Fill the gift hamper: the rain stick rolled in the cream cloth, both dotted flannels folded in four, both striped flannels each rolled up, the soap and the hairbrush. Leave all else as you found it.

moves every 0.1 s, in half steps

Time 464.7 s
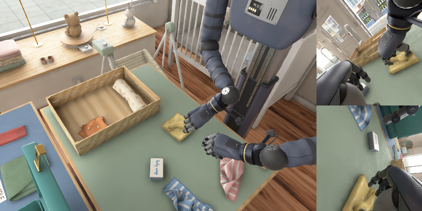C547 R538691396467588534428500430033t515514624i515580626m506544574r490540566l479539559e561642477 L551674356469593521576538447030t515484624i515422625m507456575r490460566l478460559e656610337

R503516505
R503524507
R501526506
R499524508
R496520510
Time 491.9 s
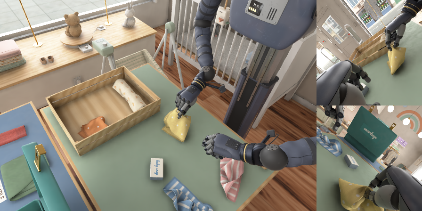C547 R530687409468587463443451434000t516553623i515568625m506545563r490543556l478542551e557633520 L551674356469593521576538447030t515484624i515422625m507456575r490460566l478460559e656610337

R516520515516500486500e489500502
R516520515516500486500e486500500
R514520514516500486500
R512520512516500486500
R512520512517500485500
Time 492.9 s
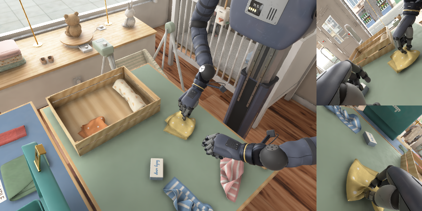C547 R538697416492599491435488425000t516552623i515568625m506545563r490543556l478542551e552633518 L551674356469593521576538447030t515484624i515422625m507456575r490460566l478460559e656610337

hold
R500500500502500498500
hold
R500500500
hold
hold
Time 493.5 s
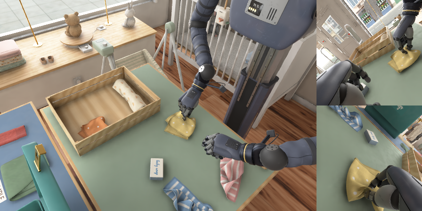C547 R538698417493599492435490425000t516552623i515568625m506545563r490543556l478542551e551634518 L551674356469593521576538447030t515484624i515422625m507456575r490460566l478460559e656610337

R500502500502500498500
R500504500505500495500
R498506498507500493500
R498506498507500493500
R498506498507500495500
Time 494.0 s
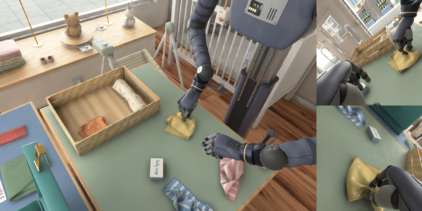C547 R538699416498600497435496424000t516552623i515568625m506545563r490543556l478542551e549634516 L551674356469593521576538447030t515484624i515422625m507456575r490460566l478460559e656610337

R500506500507500495500
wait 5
R500504500
hold
hold
hold
hold
Rt501513494i503483495
Rt500496500i502493498m500500502r500500503l501499502
Rt499473503i500506500m500498507r500498508l500499504
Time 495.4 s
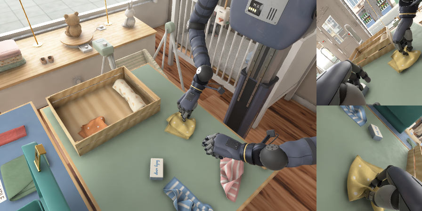C547 R538699416499600500435499424000t516551623i515567625m506545563r490543556l478542551e549635515 L551674356469593521576538447030t515484624i515422625m507456575r490460566l478460559e656610337

Rt499464502i500513501m500499507r500498506l501498508
Rt499468500i499516501r500499503
Rt500482499i500514501m500500505r500500502
Ri500510500r500500502
Rt500498500r500500502
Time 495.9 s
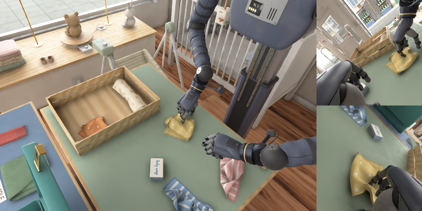C547 R538699416499600500435499424034t515514624i515582625m506544573r490541564l479539559e549635515 L551674356469593521576538447030t515484624i515422625m507456575r490460566l478460559e656610337

Rr500500502
Ri500501500
hold
Ri500499500
R500504500i500498500
Ri500498500
Ri500497500
R500504502
Ri500497500
Ri500496500
R500506502
Ri501496501
hold
Ri501496501
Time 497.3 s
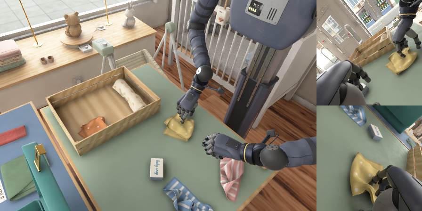C547 R538700416499600499435498424034t515513624i515581625m506544574r490541566l479539559e549635515 L551674356469593521576538447030t515484624i515422625m507456575r490460566l478460559e656610337

R502506502
hold
Ri500496500
Ri500496499
hold
R502504502
R502504502i501498500
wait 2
R500494500i501499500
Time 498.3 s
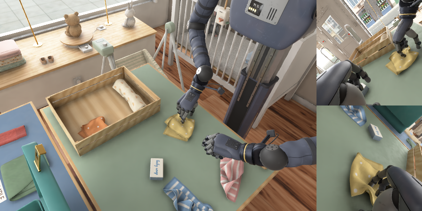C547 R538700416499600499435499424033t515514624i515579625m506544574r490541566l479539559e549635515 L551674356469593521576538447030t515484624i515422625m507456575r490460566l478460559e656610337

R502486502503500496500
R502474502
R500466502i499501500
R502458502i499502500
R504456503498500502500
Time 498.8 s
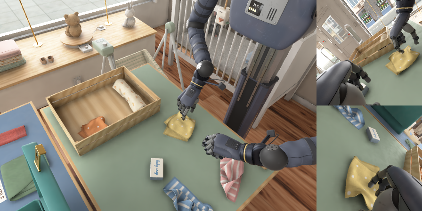C547 R538692417500600500435500424033t515514624i515579625m506544574r490541566l479539559e548634516 L551674356469593521576538447030t515484624i515422625m507456575r490460566l478460559e656610337

R507458507493500507500
R508464513488500510500
R510472514486500510500
R508482511489500508500
R505492507
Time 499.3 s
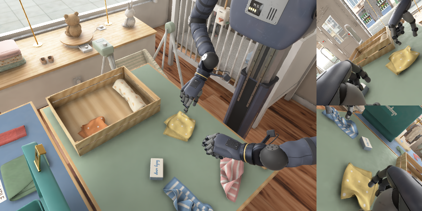C547 R540684419493599491435489425033t515514624i515580625m506544574r490541566l479539559e551631523 L551674356469593521576538447030t515484624i515422625m507456575r490460566l478460559e656610337

R500496500497500504500
R500500498
hold
Rt500504500i500496500
R502502500500496502500t500507500i500492500
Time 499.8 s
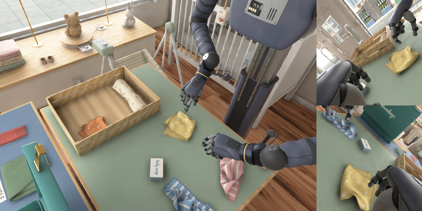C547 R540683419492599490435487425032t515514624i515579625m506544574r490541566l479539559e552631523 L551674356469593521576538447030t515484624i515422625m507456575r490460566l478460559e656610337

R504502501499492506500i500495500
R506504501500486512500t500502500e485494506
R508504499500480514500t500504500i500496500
R508506499497476516500
R510508502497476518500t500501500i500498500
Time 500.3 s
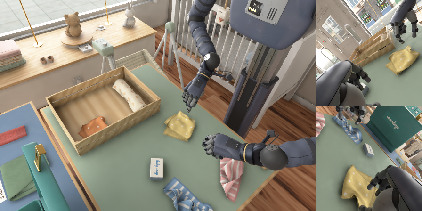C547 R541684419483598487448480417021t515522625i515571625m506544574r490541566l479539559e548629525 L551674356469593521576538447030t515484624i515422625m507456575r490460566l478460559e656610337

R512508502499474520500t501508499i501493499m500500499r500500499l500500499
R512508500499474520500t500502500i500499500m500500501r500500501l500499500
R512508500497474520500t500507499i500494499m500500499r500500499
R512508500497474520500t499498500i499502500m500500501r500500501
R510506502497474520500
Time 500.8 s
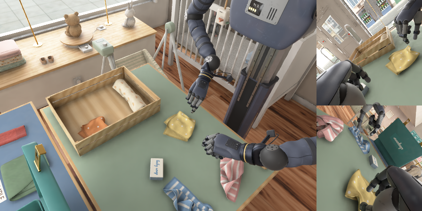C547 R544686419469593479474471408013t515527624i515567625m507543573r490540565l479539559e546627527 L551674356469593521576538447030t515484624i515422625m507456575r490460566l478460559e656610337

R510508502499474520500i500503501
R510508502499474518500
R510508500499474518500
R510508500497474520500
R510508502497474520500e483494503
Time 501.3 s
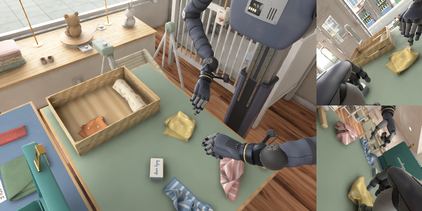C547 R546688419459586469502467406017t515524624i515570626m507544574r490540566l479539560e543626529 L551674356469593521576538447030t515484624i515422625m507456575r490460566l478460559e656610337

R512508504499474520500
R510506502499474520500
R510508500497474518500
R510508502497474518500
R508508501499474520500
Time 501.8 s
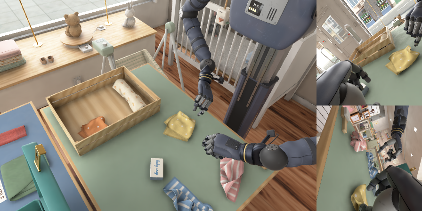C547 R548690419454578458528468410017t515524624i515570626m507544574r490540566l479539560e539624529 L551674356469593521576538447030t515484624i515422625m507456575r490460566l478460559e656610337

R508508501499474520500
R508508501497476518500
R508508501498480514500
R506506501498484512500
R504502501499488508500
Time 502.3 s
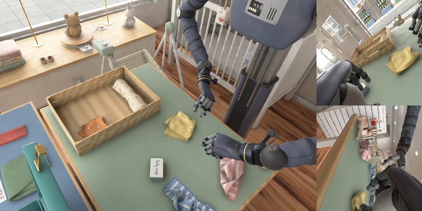C547 R550691418452570446551472418017t515524624i515570626m507544574r490540566l479539560e535624529 L551674356469593521576538447030t515484624i515422625m507456575r490460566l478460559e656610337

R502502500501494504500
R500500500500498502500
hold
R500500500500500500500
hold
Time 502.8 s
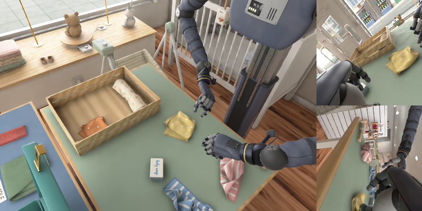C547 R551692419452568444555474421017t515524624i515570626m507544574r490540566l479539560e535623528 L551674356469593521576538447030t515484624i515422625m507456575r490460566l478460559e656610337

hold
hold
R498502498
R497504495
R495506493
R493508493
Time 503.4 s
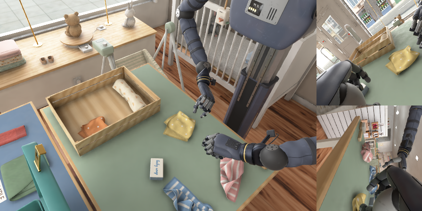C547 R550692418452568444555474421017t515524624i515570626m507544574r490540566l479539560e535624527 L551674356469593521576538447030t515484624i515422625m507456575r490460566l478460559e656610337

R493508493
R495508495
R495506495
R493506493
R493508493
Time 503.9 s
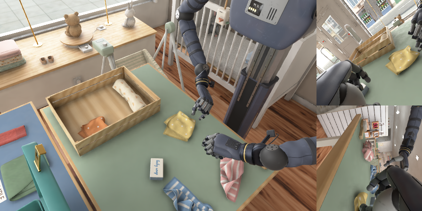C547 R549694416452568444555474421017t515524624i515570626m507544574r490540566l479539560e534625526 L551674356469593521576538447030t515484624i515422625m507456575r490460566l478460559e656610337

R495508493
R495508493500500502500
R495506493
R495506493
R493508493
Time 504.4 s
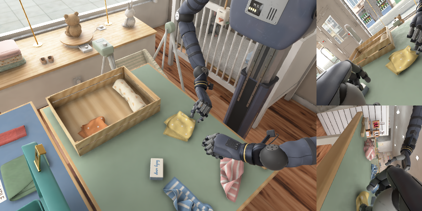C547 R547696414452567444555474421017t515524624i515570626m507544574r490540566l479539560e534626523 L551674356469593521576538447030t515484624i515422625m507456575r490460566l478460559e656610337

R493508493
R495508493
R495508495
R495506495
R497504495
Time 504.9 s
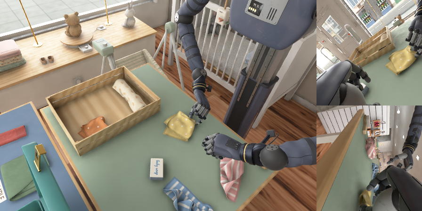C547 R545698412451567444555474421017t515524624i515570626m507544574r490540566l479539560e533627521 L551674356469593521576538447030t515484624i515422625m507456575r490460566l478460559e656610337

hold
hold
R498502500
R496504497
hold
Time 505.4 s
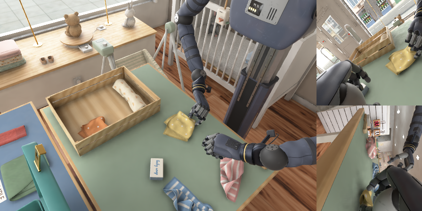C547 R545699411451567444555474421017t514524624i515570626m507544574r490540566l479539560e533628520 L551674356469593521576538447030t515484624i515422625m507456575r490460566l478460559e656610337

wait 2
Rt501505500i500495500
hold
Ri500494500
Rt500504500i500494500
Ri500494500
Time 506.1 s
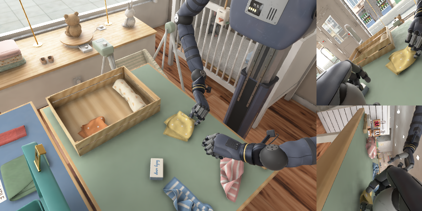C547 R545699411452567444555474421009t515530624i515563626m507544574r490540566l479539560e533628520 L551674356469593521576538447030t515484624i515422625m507456575r490460566l478460559e656610337

Rt500503501i501494500
Rt500503500i501494500
Rt500504500i501494500
Rt500505500i500494500
Rt500505500i501493499
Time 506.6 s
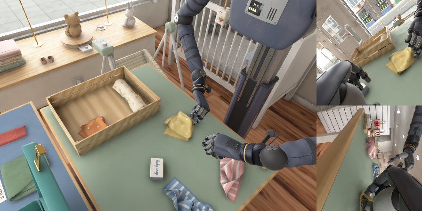C547 R545699411451567444555474421000t515535625i516555626m506544574r490540566l479539560e533628520 L551674356469593521576538447030t515484624i515422625m507456575r490460566l478460559e656610337

Rt500505500i501493498
Rt500506499i501493498
Rt500507499
Rt500507500i500499500
Rt501507498i501494498
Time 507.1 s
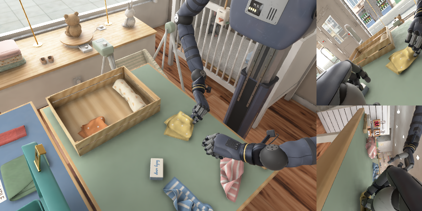C547 R545699411451567444555474421000t515537626i516553626m506544574r490540566l479539560e533628520 L551674356469593521576538447030t515484624i515422625m507456575r490460566l478460559e656610337

Rt502515495i503485495m500500497r500500498l500501498
Rt502522490i504477490r500500497l501500497
Rt502525490i504477490m500500497l501500497
Ri503477489m500500497r500500497l501501497
Rm500500497r500500497l501500497
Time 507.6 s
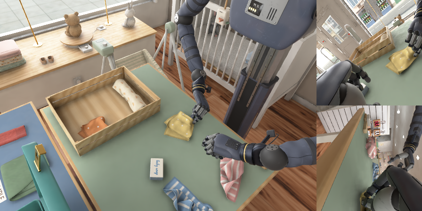C547 R545699411451567444555474421000t515537625i517551626m507544571r490540563l479539556e533628520 L551674356469593521576538447030t515484624i515422625m507456575r490460566l478460559e656610337

Rm500500497r500500497l500500498
Rm500500497r500500497l500500498
Rm500500497l500501498
Rm500500497r500501497
Rm500500497l500501498
hold
Rm500501498r499501499l500501499
hold
Rr499501499l500501500
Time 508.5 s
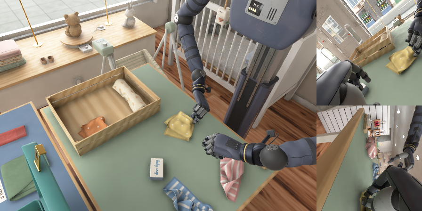C547 R545699411451567444555474421000t515538625i517552626m507544563r490541557l479541551e533628520 L551674356469593521576538447030t515484624i515422625m507456575r490460566l478460559e656610337

Rr500501499
hold
Rr500501499
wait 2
R500494500
R502488500
R504482501
R504478499
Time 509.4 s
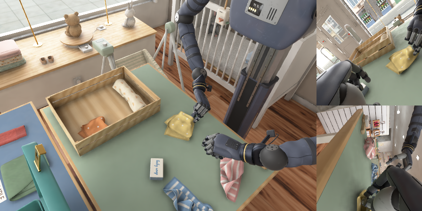C547 R545696412452567444555474421000t515538625i517552626m507545563r490543556l478542551e534627522 L551674356469593521576538447030t515484624i515422625m507456575r490460566l478460559e656610337

R503474496
R503472496
R500470498
R498470498502500498500
R495470495505502497500
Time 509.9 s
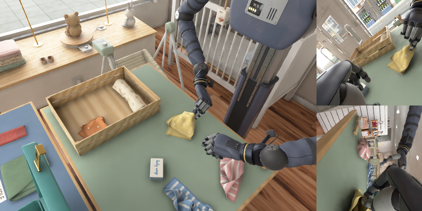C547 R546689411452568445555475420000t515538625i517552626m507545563r490543556l478542551e534626524 L551674356469593521576538447030t515484624i515422625m507456575r490460566l478460559e656610337

R493470491509502495500e467492492
R492470489513504492500e447488479
R488472488518504489500e434484469
R486474488520504489500e435484465
R487478490518504489500e443484464
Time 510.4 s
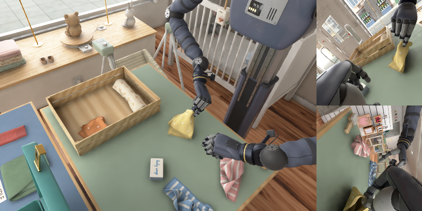C547 R543682408456579457551482416000t515537625i517551626m507545563r490543556l478542551e520622519 L551674356469593521576538447030t515484624i515422625m507456575r490460566l478460559e656610337

R491482492516504490500e456488470
R493488495511502492500e469490477
R496494497
R498498500502500498500
R500500500
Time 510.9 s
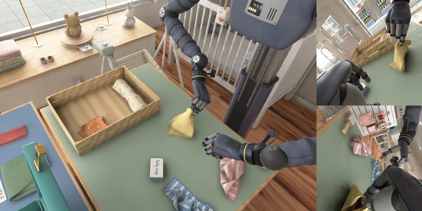C547 R542680407459583463549486414000t515537625i517551626m507545563r490543556l478542551e513620514 L551674356469593521576538447030t515484624i515422625m507456575r490460566l478460559e656610337

hold
hold
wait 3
R496496497501504496500
R493490495504506490500
R489484492505508485500
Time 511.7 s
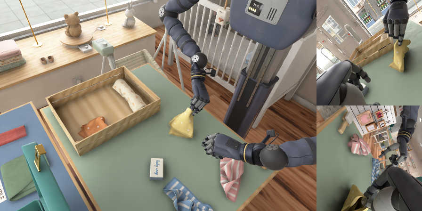C547 R541679407462586466546485412000t515537625i517551626m507545563r490543556l478542551e512620513 L551674356469593521576538447030t515484624i515422625m507456575r490460566l478460559e656610337

R486480490505510481500
R482476489508514477500
R478474486508516475500
R480474487506516475500
R480474489504518476500
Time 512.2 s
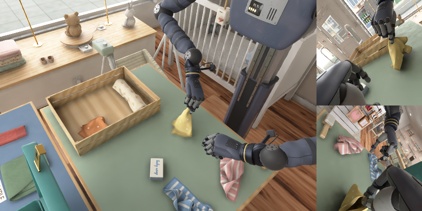C547 R537673404476594475532483407000t515537625i517551626m507545563r490543556l478542551e506616510 L551674356469593521576538447030t515484624i515422625m507456575r490460566l478460559e656610337

R480474489503518480500
R480474489501518482500
R480474489499518484500
R481476491496520485500
R481476491496520487500
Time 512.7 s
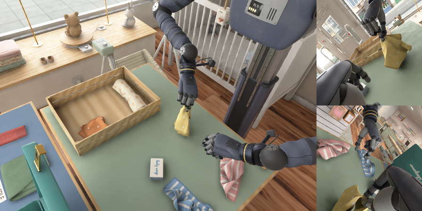C547 R531666401489597478510479403000t515537625i517551626m507545563r490543556l478542551e505615509 L551674356469593521576538447030t515484624i515422625m507456575r490460566l478460559e656610337

R483476493496520489500
R483476493494520489500
R483476491494522489500
R481476491493524491500
R483476491493524491500
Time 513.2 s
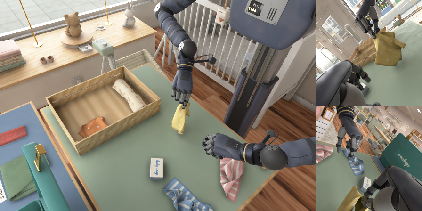C547 R527660399493596474488474404000t515537625i517551626m507545563r490543556l478542551e507616511 L551674356469593521576538447030t515484624i515422625m507456575r490460566l478460559e656610337

R483476493491524490500
R483476493491524490500
R483478493493524491500e512512498
R483478493493526491500e513514496
R483476493491528490500
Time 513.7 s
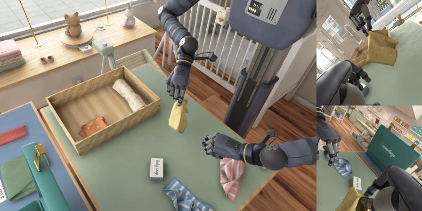C547 R522654396496595469464470412000t515537625i517551626m507545563r490543556l478542551e511620511 L551674356469593521576538447030t515484624i515422625m507456575r490460566l478460559e656610337

R485476493491528492500
R485476493491528492500
R485478493491528492500
R487478496493526493500
R488480496493524493500
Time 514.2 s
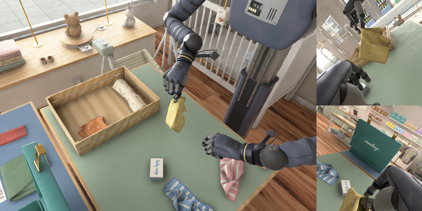C547 R518647395494593463441467426000t515537625i517551626m507545563r490543556l478542551e518626509 L551674356469593521576538447030t515484624i515422625m507456575r490460566l478460559e656610336

R490486496495520495500
R492490497496514497500
R496494497498508500500
hold
R500500500500500500500
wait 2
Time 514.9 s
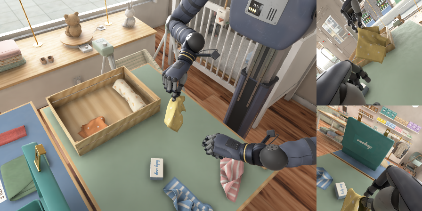C547 R517646394493592461434466432000t515537625i517551626m507545563r490543556l478542551e522629507 L551674356469593521576538447030t515484624i515422625m507456575r490460566l478460559e656610336

hold
hold
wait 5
R492500501500492500500
R480500501500484500500
R465502502500476500500
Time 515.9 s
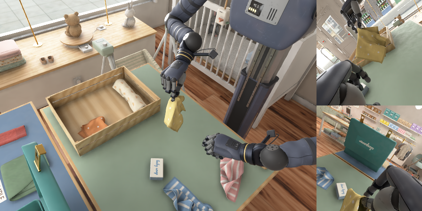C547 R515646394495592461438466429000t515537625i517551626m507545563r490543556l478542551e519626509 L551674356469593521576538447030t515484624i515422625m507456575r490460566l478460559e656610336

R457502503500468500500
R453502504500464500500
R453504504500462500500
R455504503500462500500
R457504503500466500500
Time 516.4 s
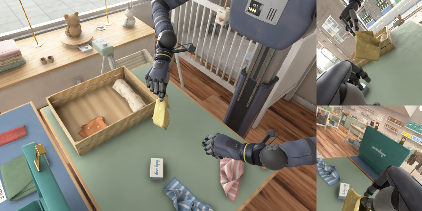C547 R504647395507592462464467413000t515537625i517551626m507545563r490543556l478542551e501608514 L551674356469593521576538447030t515484624i515422625m507456575r490460566l478460559e656610336

R461506502500468498500
R465508502500470498500e445422487
R469510503498474498500e452426482
R473512504500478498500
R479512503500482498500
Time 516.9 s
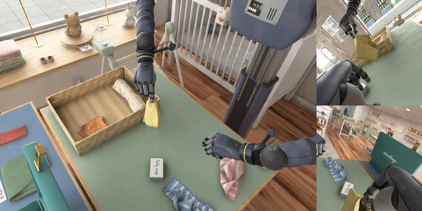C547 R495649395517592465487467407000t514538625i517551626m507545563r490543556l478542551e488590511 L551674356469593521576538447030t515484624i515422625m507456575r490460566l478460559e656610337

R482510501500484500500
R488512500500488500500
R494514501500490500500
R498518502
R500522502
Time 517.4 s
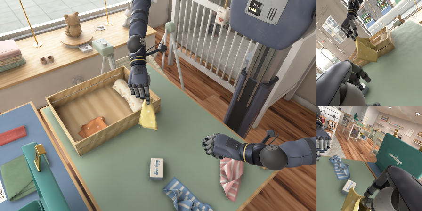C547 R492653396521592467496467406000t514538625i517551626m507545563r490543556l478542551e487589508 L551674356469593521576538447030t515484624i515422625m507456575r490460566l478460559e656610337

R504530501
R506538501
R510538502
R513534504500500502500
R523528506499498508500
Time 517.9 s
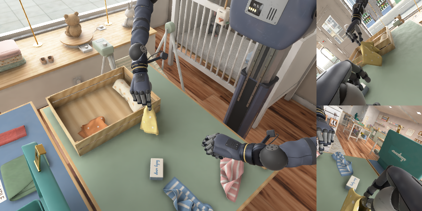C547 R494662396520592467496467406000t514538625i517551626m507545563r490543556l478542551e489595507 L551674356469593521576538447030t515484624i515422625m507456575r490460566l478460559e656610337

R530522505498498512500
R530516503500498514500
R530512503498496514500
R532510503498496512500e522532516
R536516506498498514500
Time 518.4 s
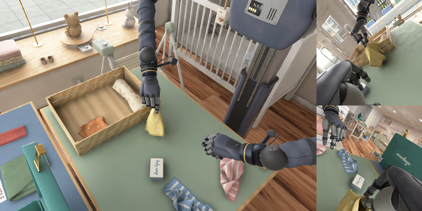C547 R501667397511593466503465406000t514538625i517551626m507545563r490543556l478542551e490596508 L551674356469593521576538447030t515484624i515422625m507456575r490460566l478460559e656610337

R535518508497498516500
R537520508497498516500
R538518504497498516500
R538520504497498516500
R540520505497498516500
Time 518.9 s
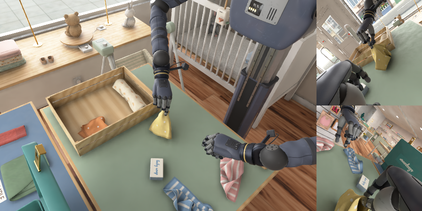C547 R511671398498593463510464407000t514538625i517551626m507545563r490543556l478542551e503611514 L551674356469593521576538447030t515484624i515422625m507456575r490460566l478460559e656610337

R539522507500498514500
R539522507500498514500
R537522506497498516500
R537524506497498516500
R537524506497498516500
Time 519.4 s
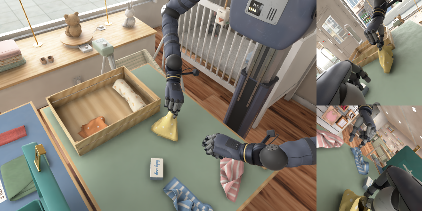C547 R520677400486591462516464408000t514538625i517551626m507545563r490543556l478542551e517621517 L551674356469593521576538447030t515484624i515422625m507456575r490460566l478460559e656610337

R539524507498498514500
R539524507498496514500
R537524506499496516500
R537524506499498516500
R536524504497498516500
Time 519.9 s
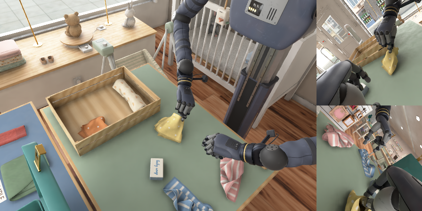C547 R530684402475588460524465409000t514538625i517551626m507545563r490543556l478542551e532628519 L551674356469593521576538447030t515484624i515422625m507456575r490460566l478460559e656610337

R538524504497498516500
R536522506497498518500
R537520506499496518500
R536522506499496518500
R536522506497498516500
